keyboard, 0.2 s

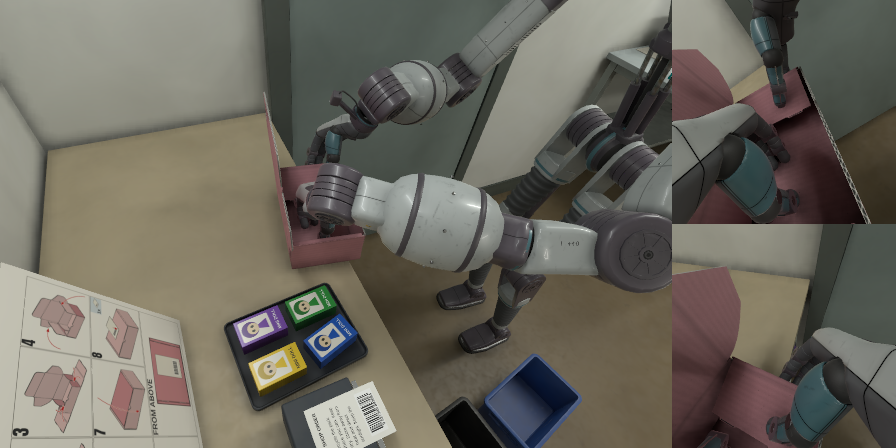R -3 611 698, -30 84 -44, -36 33 87, 49, tips 22 23 153, 30 92 155, 6 93 154. L -2 651 558, -1 100 0, 42 0 -91, 39, tips 21 -28 153, 30 -88 154, 6 -88 155. Base. Camera 1474, 5 75 66, 100 -7 0

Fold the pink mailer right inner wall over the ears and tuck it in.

R> d2 f10 w2 i1 e1 x7
